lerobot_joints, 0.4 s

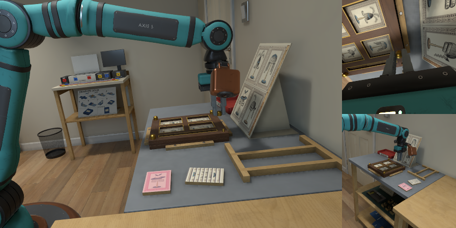R joints -10 19 85 1 76 91, 831 139 75, 0 1 -100, 99 15 0, 15. Camera 801 -585 293, -16 95 -28, 99 13 -11
{"j1.pos": -10.1, "j2.pos": 18.8, "j3.pos": 84.8, "j4.pos": 0.6, "j5.pos": 76.0, "j6.pos": 91.1, "grip.pos": 14}

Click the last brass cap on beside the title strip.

{"j1.pos": -6.1, "j2.pos": 18.8, "j3.pos": 84.8, "j4.pos": 0.1, "j5.pos": 76.1, "j6.pos": 87.2, "grip.pos": 6}
